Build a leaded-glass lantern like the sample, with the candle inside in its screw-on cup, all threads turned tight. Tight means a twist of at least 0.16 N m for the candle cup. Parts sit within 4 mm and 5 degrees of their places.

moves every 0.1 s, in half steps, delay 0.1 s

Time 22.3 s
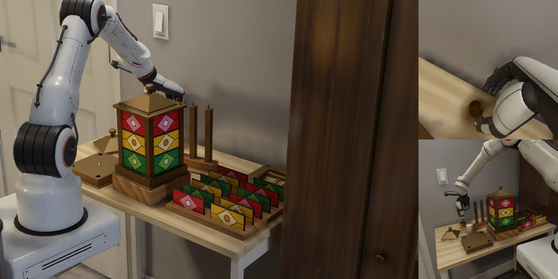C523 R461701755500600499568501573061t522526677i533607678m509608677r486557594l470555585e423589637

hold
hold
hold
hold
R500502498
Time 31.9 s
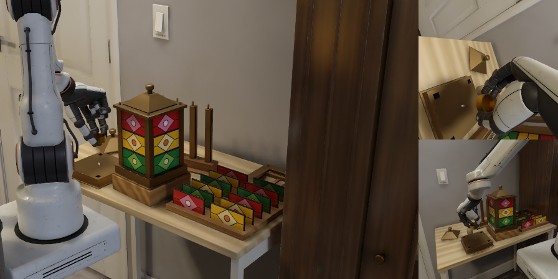C523 R416694694540591493515501599039t521537676i534596678m508597677r486560579l469559572e407566590

R500542498
R502518496
hold
hold
R500496500
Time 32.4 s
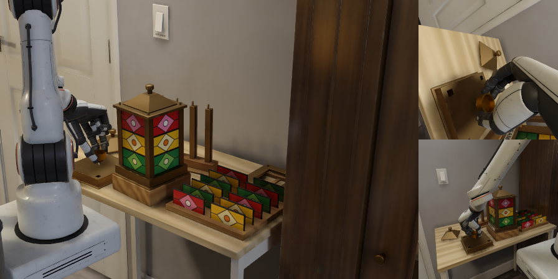C523 R416702694539592494515500599039t521537676i534596678m508597677r486560579l469559572e406567594

R500498500500500502500
R504500498505500510500
R506502498507500516500
R506506498507500514500
R504510498504502508500
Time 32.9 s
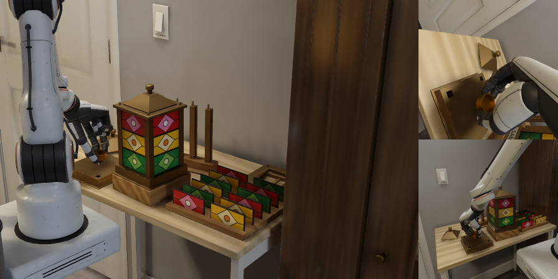C523 R416703695532595497515498599039t521537676i534596678m508597677r486560579l469559572e408566592

R502508498502500504500
hold
hold
hold
R502498500500516500500
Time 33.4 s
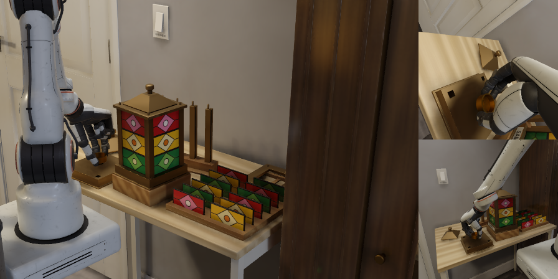C523 R417705695530595498515498599039t521537676i534595678m508597677r486560579l469559572e408567593

R502498502500532500500
R502498506500556500500
R504498508500578500500
R504498508500594498500
R506498506498600498500
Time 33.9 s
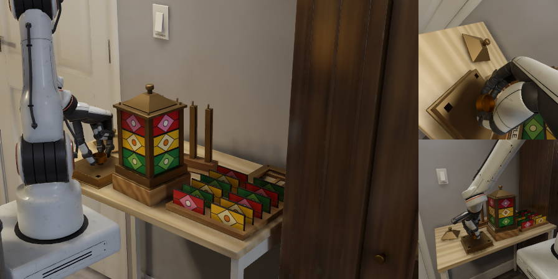C523 R417705695525596485560497580039t521536676i534595678m508597677r486560579l469559572e402570606

R508500504498604498500
R510500501498604498500
R508500502498604498500
R510500499498604500500
R512500497498604500500
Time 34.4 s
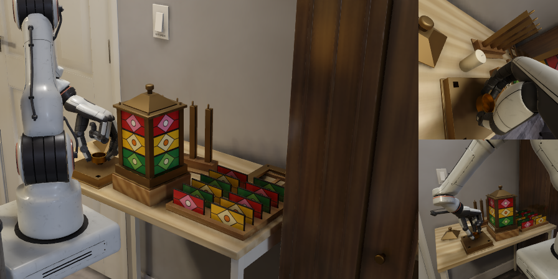C523 R417705695502596471600497495038t521537676i534595678m508597677r486560579l469559572e400584630

R510500495498602502500
R510500493498604502500
R510500491498604502500
R508500492498598502500
R503498490498584502500
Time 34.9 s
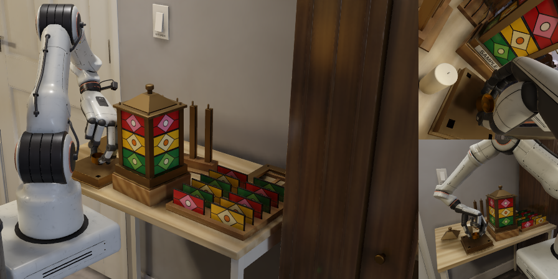C523 R418705695477596482552497415039t521537676i534595678m508597677r486560579l469559572e412594642

R502496492500562502500t504529492i497485496m501485495r499501500
R502496494500540502500
R500498496500520502500
hold
hold
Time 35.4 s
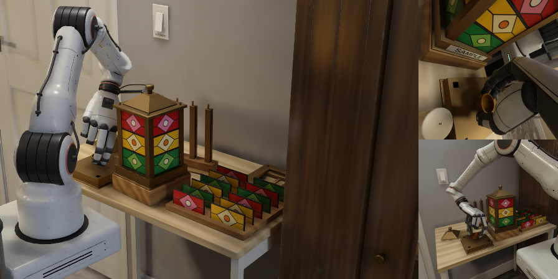C523 R418705695471595493512496401039t521537676i534596678m510597678r485561580l469559572e418593641

R500498498t502522494i498488497m499489496
Rt500508499i499496499m500496499
Rt500499500i500501500m500501500
R500498498500496500500t500499500i500501500
R500498498502484498500t500498500i500502500m500502500
R498498498506468496500t500498500i500502500m500502500
R496498498512444491500t500494500i500505500m500505500r500499502l500499502
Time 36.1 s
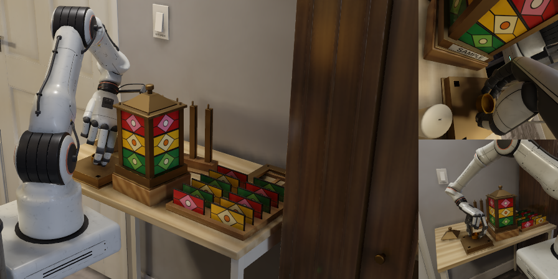C523 R418705695473596491524498403045t521534677i534599678m509600678r485561580l469559572e415593641

R494496498515420489500t500493500i500507500m500507500r501496505
R494494496519406489500m500505500r500498508l501497507
R496496496524398493500r500499506l501499504
R498496496524396497500r500500504l501498508
R498494496524396501500m499499500r500500503l501499506
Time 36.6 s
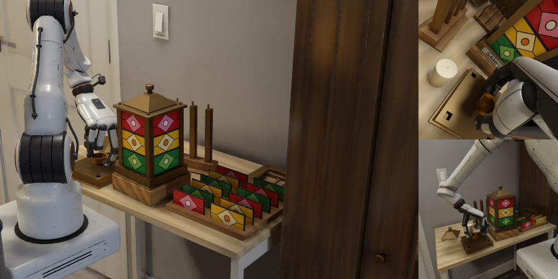C523 R418705695486599493589509456058t521527677i534606678m510607678r486558588l469557579e405579624

R498494496520396505500r500500503
R498496496516396507500r500500503l501500502
R500496498510394505500r500500503l501500501
R500496498506396504500r500500503
R498496498502408502500
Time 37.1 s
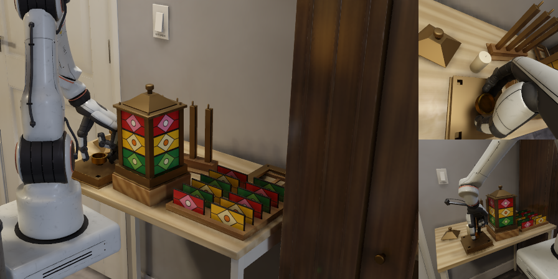C523 R418705695487599490584516552058t521527677i534606678m509606678r486557593l470556584e408568601

R498498498502420500500
R500498500502432500500
R502496498502444502500
R502496498502454502500
R502498500502460502500
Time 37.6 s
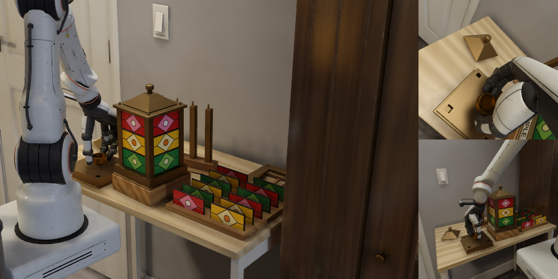C523 R417705694494599484538517591058t521527677i534606678m509606678r486558594l470556584e411567595

R502498500502466502500
R502498498502468502500
R500498498500470500500
R502498498500470500500
R500498498500470502500
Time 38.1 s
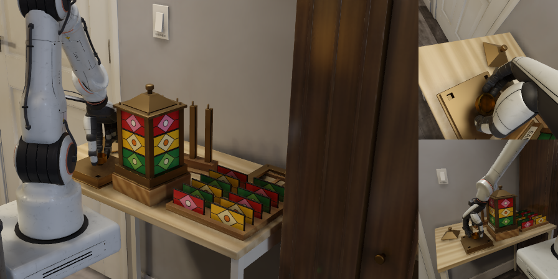C523 R417705694499599483508517598058t521527677i534606678m509606678r486558594l470556584e412567595

R500498498500468502500
R500498498500468502500
R500500498502466502500
R500500498502460502500
R500498498500454500500
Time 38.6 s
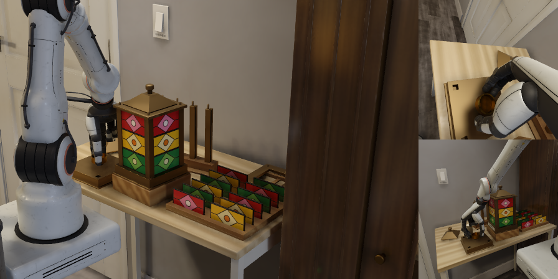C523 R417705694504599484475516595058t521527677i534606678m509606678r486558594l470556584e414568598

R500496498500452500500
R500498496500444502500
R502500496500434502500
R502500496498434502500
R502500496498450500500
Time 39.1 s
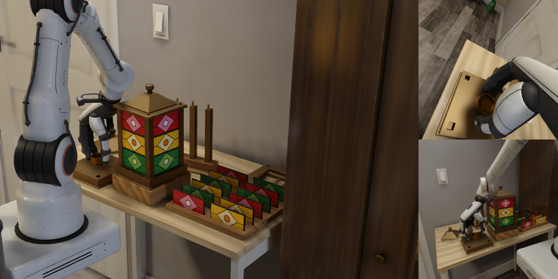C523 R417704695511599489429516568058t521527677i534606678m509606678r486558594l470556584e418570605

R500500496498470500500
R500500496498488502500
R502498498500496502500
hold
hold
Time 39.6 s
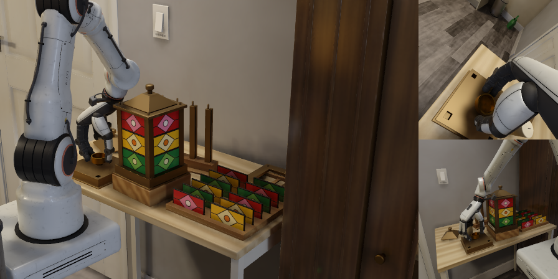C523 R417705695512599491419515557058t521527677i534606678m509606678r486558594l470556584e419571608

Rt500505500i500495500m500494500
hold
Rt500505500i500495500m500494500
Rt500504500i500495500m500494500
Rt500504500i500495500m500494500
Rt500504500i500495500m500499499
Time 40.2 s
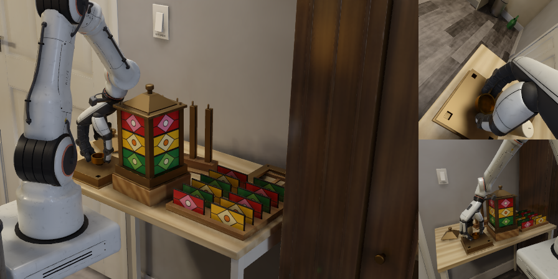C523 R417705694512599490420515557045t522533677i534599678m509598679r486558594l470556584e419571608

Rt500501500i500499500m500498499
Rt500510498i499495499m500493498r500500498l500500499
Rt501522494i498490497m500487496r500500496l500500496
Rt502531491i498485496m500483494r500500496l501500496
R502498498500508500500r500500496l501501496
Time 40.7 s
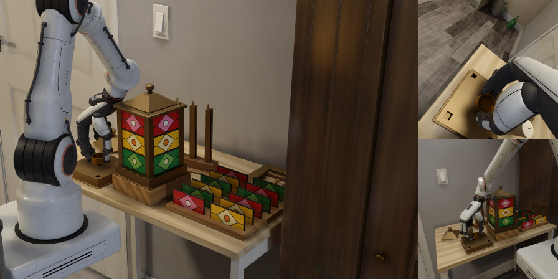C523 R417705694512599490419515557040t522535676i534596678m509597678r486557590l470556581e419571608

R500498498500520500500t503530491i498485496m499483494r500500496l501501496
R502498498500538498500m499483494r500501496
R502498500500558498500r500501496l500501497
R502498500500568498500r500501496l500501497
R502498498500562498500
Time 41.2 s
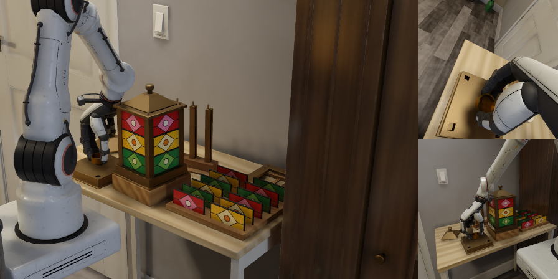C523 R417705695507599486449516585039t522535676i534596678m508596678r486558584l470557576e416569602

R502498498500554498500r499501496l500501497
R502498498500548498500
R502498496500542498500
R502498496500536498500r500502498l500501499
R502498498498534498500
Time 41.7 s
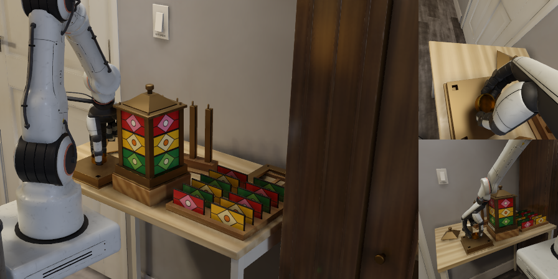C523 R417705695500599484491516598039t522536676i534596678m508597678r486559580l469559573e413567596

R500498498498532498500
R500498496498530498500
R500498496498530498500
R502498496498530498500
R502498496498530498500
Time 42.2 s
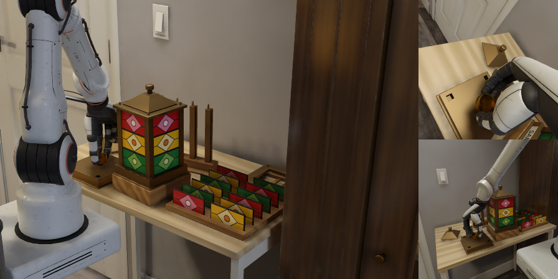C523 R417705695496599484520516597039t522536676i534596678m508597678r486560579l469559572e412567595

R500498496498534500500
R500498496498538500500
R500498496498540498500
R502498496498550498500
R502498496498560500500
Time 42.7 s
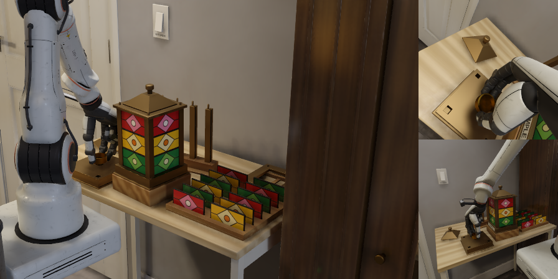C523 R418705695491599487554516582039t522536676i534596678m508597678r486560579l469559572e410567595

R502498496498570500500
R502498496498586500500
R502498496496600500500
R502498496496604500500
R500498494496604500500
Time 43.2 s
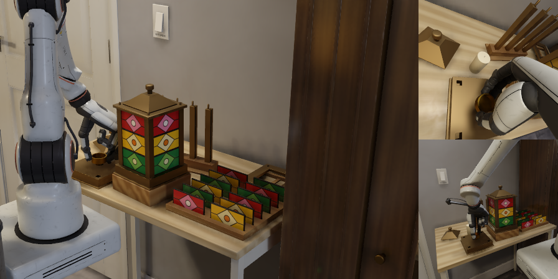C523 R418705695485599498598515516039t522535676i534596678m508596678r486560579l469559572e406570606

R500498494498606500500t501530491m500484495
R500498496498606502500
R498498496498604504500
R498498496498606504500
R498498496498606502500
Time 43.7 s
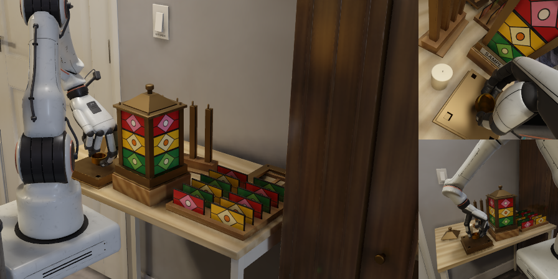C523 R418705694491599511566515427039t521536676i534596678m509597678r486560579l469559572e406578623

R498498496500604502500
R498498496502596504500
R498498496502584504500
R498498498500562504500
R498498498502538502500
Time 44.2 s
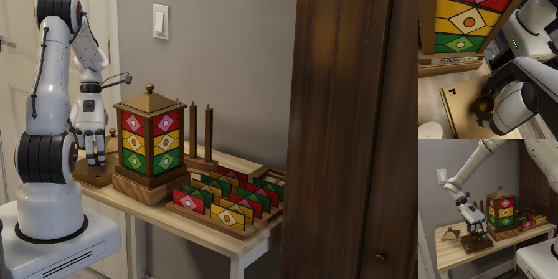C523 R417705694502599514491514401039t521536676i534596678m509597678r486560579l469559572e412583630

R500498498502518502500
R500498498
Rt502523494i498489497m500487496r499501499
Rt501521495i498490498m500488496
Rt501515497i499493499m500492498r500501500
Rt500505499i500498499m500497499r501500500
Rt500500499i500501500m500501500
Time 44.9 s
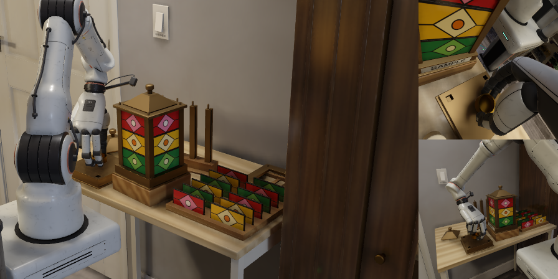C523 R417705694502599514483514402042t521534676i534597678m509598678r486561579l469559572e413583630

Rt500499500i500501500m500501500
R500498498502496500500t500499500i500502500m500502500
R500498498502484500500t500498500i500502500m500502500
R502498498502466500500t500495500i500506500m500507500r499499502l500499502
R502498500500442500500t500493500i500507500m500507499r500496505l501498505
R502498500500420500500t500496500r500497508l502496506
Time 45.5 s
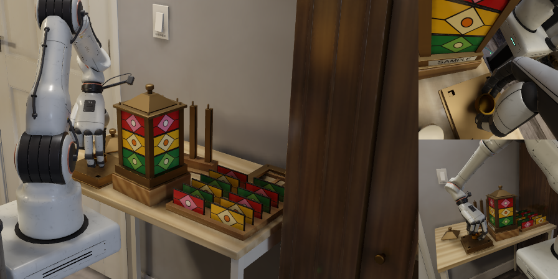C523 R417705694498599515509515402054t521529676i534603678m509604678r486559582l469558574e410582629

R504500498500404498500r500499505l501498507
R504498500500398498500r500499503
R502498500500396498500i499500500r499501505l500500504
R500498502500394498500
R500498502502394498500r500501505l501500503
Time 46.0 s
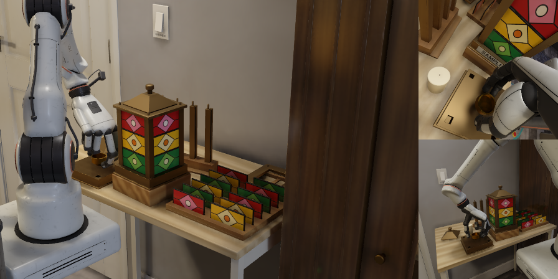C523 R418705694486599507585515450058t521527676i534606678m509606678r486558591l469556583e405576619

R502496502502396500500r500500503l501500502
R500496500500396500500r500499502
R500496500502396498500
R498498500502396500500
R498498500502398500500
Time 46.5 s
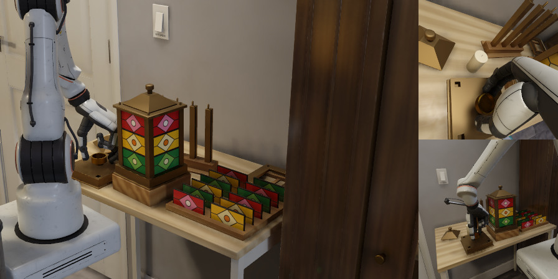C523 R418705695485599493592516536058t521527676i533606678m509606678r486557594l470556584e407570605

R500498500504414500500
R500496498504430500500
R500496498502440502500
R500498498502450502500
R500498500502458502500
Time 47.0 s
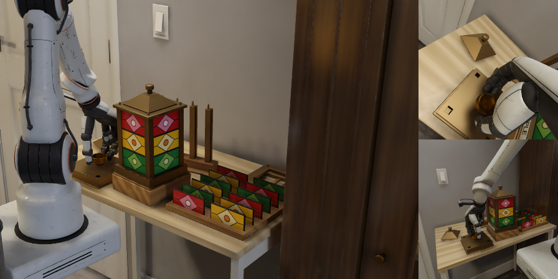C523 R417705694494599484541517590058t521527676i533606678m509606678r486557594l470556584e411567595

R502498498500462502500
R502498498500466502500
R502498500502470502500
R500498500502472500500
R500498498500472500500
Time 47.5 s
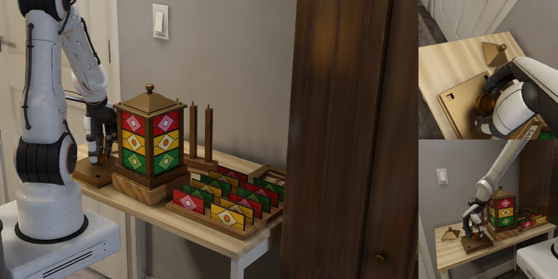C523 R417705694499599483510517598058t521527676i533606678m509606678r486557594l470556584e412567595

R500498498500470502500
R502498498500468502500
R500498498500466502500
R500498498500464502500
R500500498500458502500
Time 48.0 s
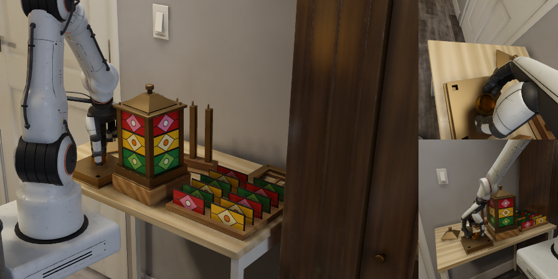C523 R417705694503599483479517596058t521527676i533606678m509606678r486557594l470556584e414568597

R500498498500454502500
R500498498500448502500
R500500496500436500500
R500500496500430500500
R502498496500442502500
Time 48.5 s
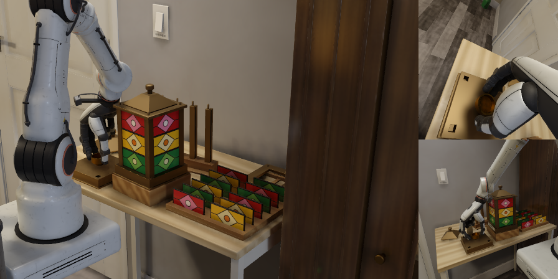C523 R417705695511599488432516571058t521527676i533606678m509606678r486557594l470556584e417570605

R502500496500462502500
R502500496498480502500
hold
hold
hold
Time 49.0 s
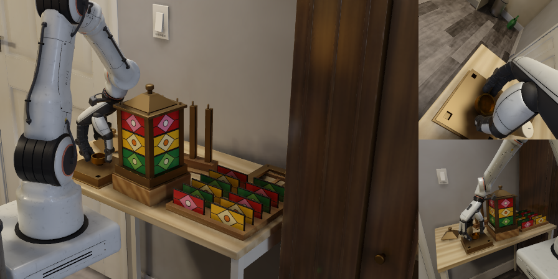C523 R417705694512599490420515558058t521527676i533606678m509606678r486557594l470556584e419571608

hold
hold
hold
R500500496
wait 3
Rt500504500i500495500m500496500
hold
Rt500504500m500496500
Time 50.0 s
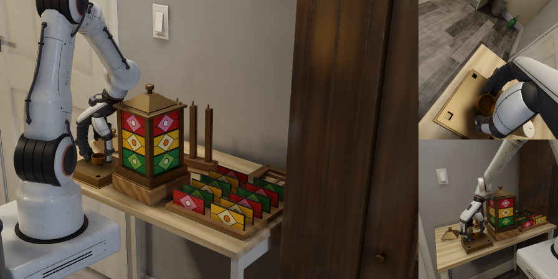C523 R417705694512599490420516558054t521529676i533603678m509604678r486557594l470556584e419571608

Rt500504500i500495500m500496500
Rm500496500
Rt500503500i500495500m500496500
Rt500503500i501500500m500496500
R502498498t500499500i500499500m501500500
Rt501511498i499494499m500495499r500500498l500500498
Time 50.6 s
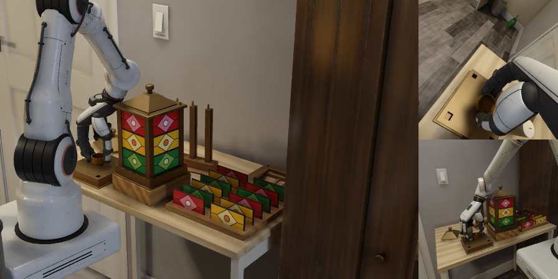C523 R417705694512599490420515558045t521533677i534598678m509599678r486557594l470556584e419571608

Rt502522494i498488497m500490496r500500496l501500496
Rt502530492i498485496m499485495r500500496
Ri498485496r500500496l501501496
R502498498500508498500t502529492i498484496m499485495r500500496l501501496
R502498500500522498500r500501496
R502498500500540498500r500501496l500501497
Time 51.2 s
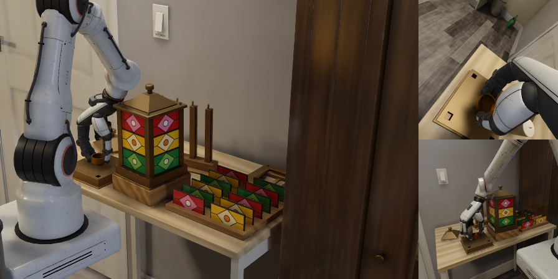C523 R417705694511599489422516561040t521536676i534596678m508598677r486557587l470557578e418571607

R502498500500560500500r500501496l500501497
R502498500502568498500
R504498498502562498500m500487496r500501496l500501497
R504498498500552498500
R502498498500546498500
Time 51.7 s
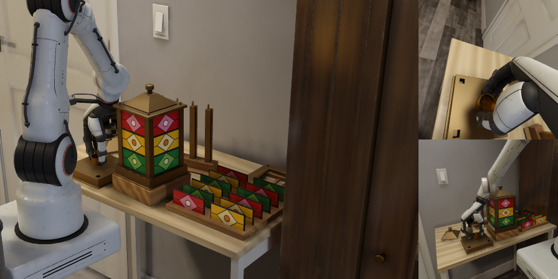C523 R417705694504599485465516592039t521536676i534596678m508597677r486558581l469558574e415568599

R502500498500542498500r499502499l500501499
R502500498500536498500
R502500498498532498500
R502500498498530498500
R502500496498530500500
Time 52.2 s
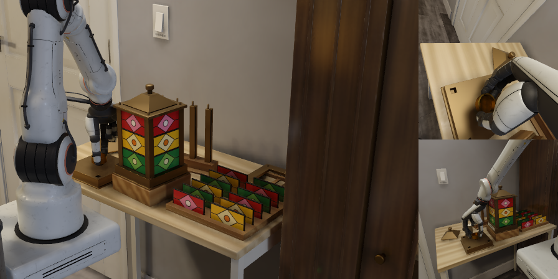C523 R417705695499599484500516599039t521536676i534596678m508597677r486560580l469560572e413567596

R502500496498532500500
R504500496498532500500
R502500496498532498500
R502500496498534498500
R504500496498538500500
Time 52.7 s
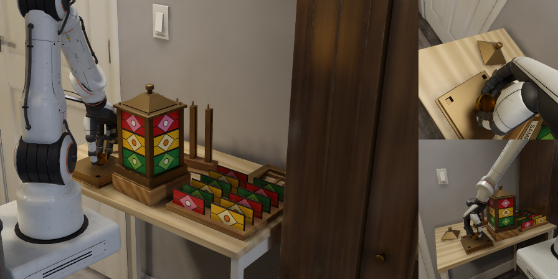C523 R417705695495599485529516594039t521536676i534596678m508597677r486560580l469560572e411567595

R504500496498542500500
R504500496498552500500
R504500496498562498500
R502500496498572498500
R502500496498586500500
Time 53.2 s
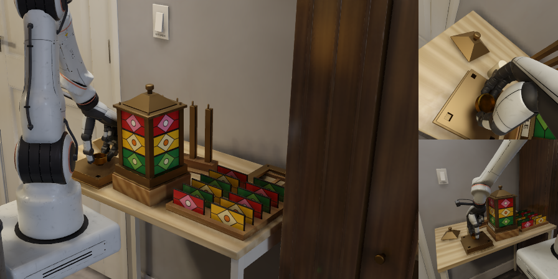C523 R418705695489599489570515570039t522536676i534596678m508597677r486560580l469560572e409568598

R504500494498598502500
R502500494498604502500
R502500494496606500500
R500500494496604502500
R500500494498604502500
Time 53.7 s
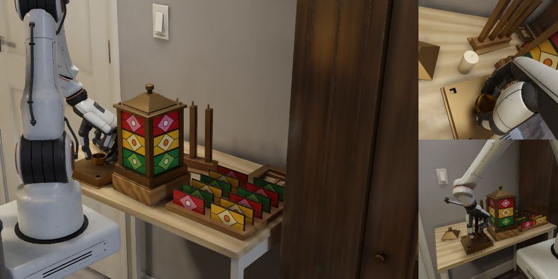C523 R418705695486599503598515484039t522536676i534596678m508597677r486560580l469560572e405573614

R500500492498604502500
R498500494498606504500
R498500494500604504500
R498500494500602504500
R498500496500594504500
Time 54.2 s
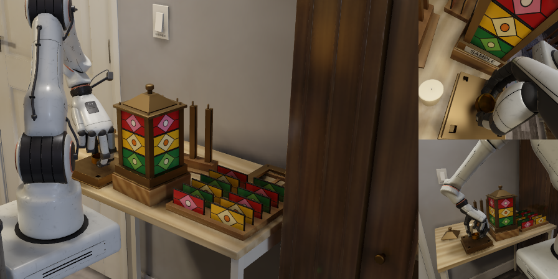C523 R418705694495599514539515409039t522536676i534596678m508597677r486560580l469560572e408581628

R498500496500580504500
R498500496502558502500
R498498498502534502500
R500498498502514502500
R500500498t501530491m500488496r500501499
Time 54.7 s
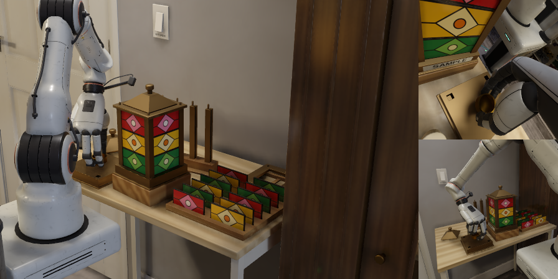C523 R418705694503599513483514402039t522536676i534595678m508597677r486560580l469560572e413583630

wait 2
Rt500520495i498490497m500492497
Rt500505499i500498499m500498499
Rt500499500i500501500m500501500
R500498498502496500500t500499500i500501500m500501500
R500498498502484500500t500498500i500502500m500502500
